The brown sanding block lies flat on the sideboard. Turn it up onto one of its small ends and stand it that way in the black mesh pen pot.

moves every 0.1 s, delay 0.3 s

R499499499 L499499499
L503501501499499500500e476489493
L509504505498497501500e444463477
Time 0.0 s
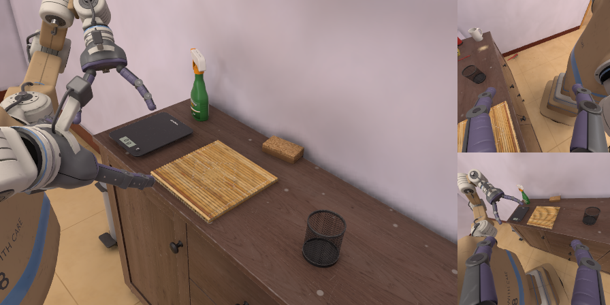C535 R459579365513554584586536464126t500426646i500574647e449573261 L444605437528564428405505468126t500575646i500426647e388603506

L512507508498496502500e440442464
L514508509497494503500e465449468
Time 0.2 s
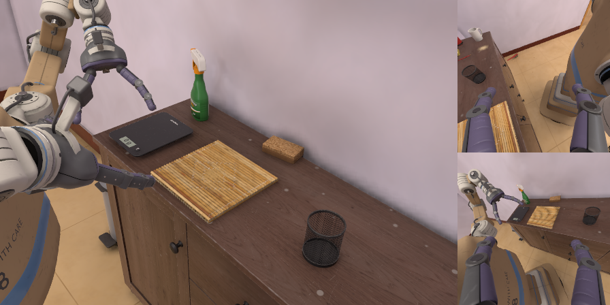C535 R459580365513554583586536464126t500426646i500574647e449573261 L445605437528563428405505468126t500575646i500426647e388603506

L517510509495490505500e491477487
L519511509493486506500
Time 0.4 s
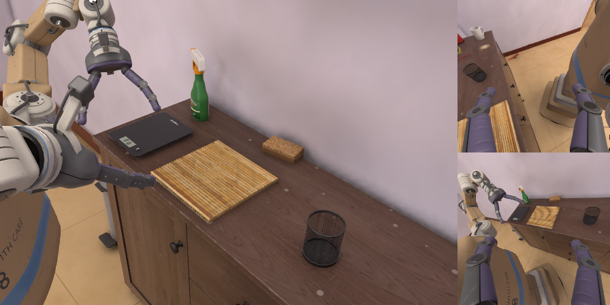C535 R459579365513554583586536464126t500426646i500574647e449573261 L447607439528563428406503465126t500575646i500426647e377596502

L517510508493485507500
L514509506493485508500
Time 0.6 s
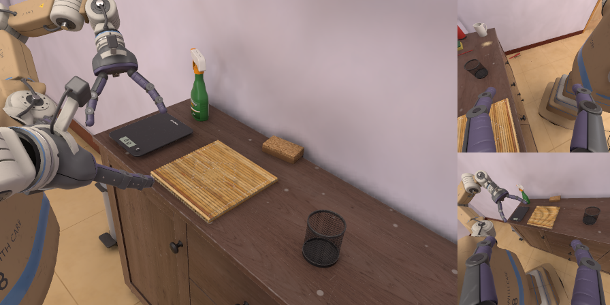C535 R459580364513554583586536464126t500426646i500574647e449573261 L451609441530562428408499461126t500575646i500426647e369584495

L513507505493485507500
L513507504494485507500
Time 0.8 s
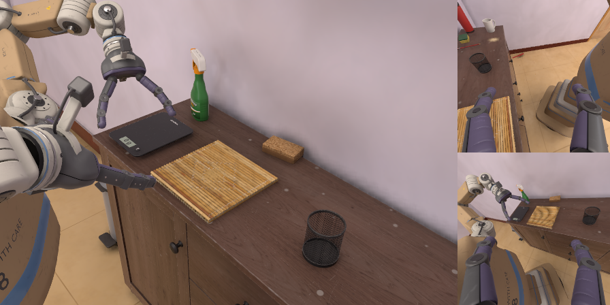C535 R460580365513554583586536464126t500426646i500574647e449573261 L455612443535560428413491451126t500575646i500426647e369583495

L513508504494484508500
L514509504494484508500
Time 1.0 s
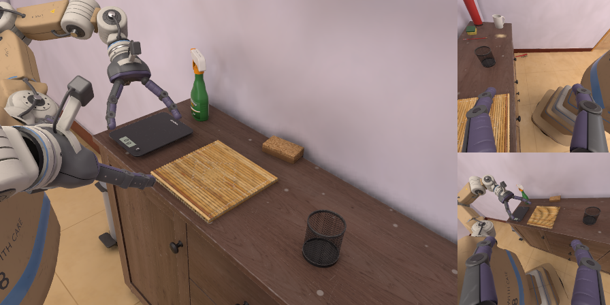C535 R459580365513554583586536464126t500426646i500574647e449573261 L458614444539558428419484443126t500575646i500426647e370585496

L515509504494485507500
L517509505494484507500
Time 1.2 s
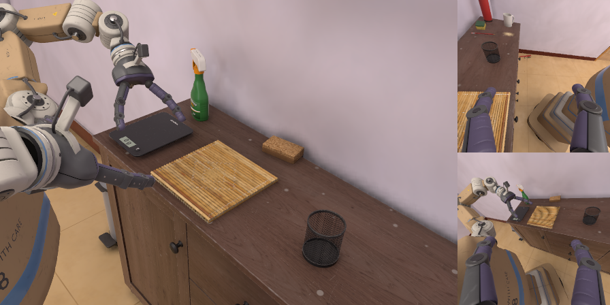C535 R459579365513554583586536464126t500426646i500574647e449573261 L462616446544557430428476435126t500575646i500426647e370586496

L518510505495484508500
L520511506495484507500
